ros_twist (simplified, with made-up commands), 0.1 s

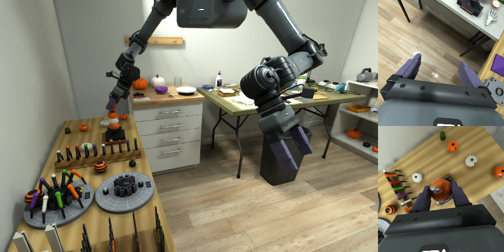R 410 -244 932, 43 -36 -83, -65 -76 0, 51. L 236 631 1019, -9 64 -77, 99 14 0, 94. Base. Camera 715 817 1297, -55 -72 -42, -80 60 2

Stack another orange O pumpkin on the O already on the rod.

right_twist: {linear: {x: -0.001, y: -0.001, z: -0.048}, angular: {x: -0.01, y: -0.03, z: 0.00}}
right_gripper: {position: 0.073}
left_twist: {linear: {x: 0.000, y: 0.000, z: 0.000}, angular: {x: 0.00, y: 0.00, z: 0.00}}
left_gripper: {position: 0.094}
cmd_vel: {linear: {x: 0.000, y: 0.000}, angular: {z: 0.00}}
